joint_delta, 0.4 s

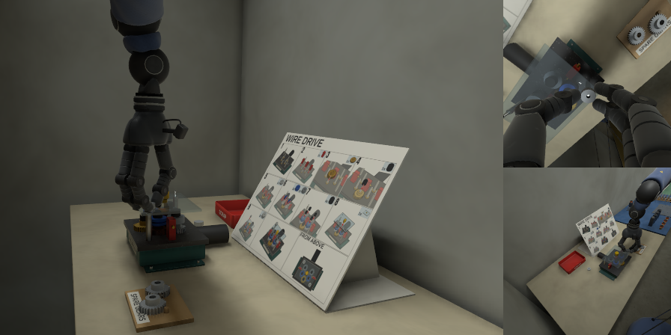R joints 127 43 -120 138 -69 15 -35, 523 -199 136, -1 0 -100, -80 -59 0, 20, tips 0 -22 176, 15 21 178, -15 20 178. Torso joints 605. Camera 341 -1029 323, 44 89 -14, 90 -44 3

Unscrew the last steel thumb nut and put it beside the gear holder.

R498502503499496500939499t500501501i500500500m500501500
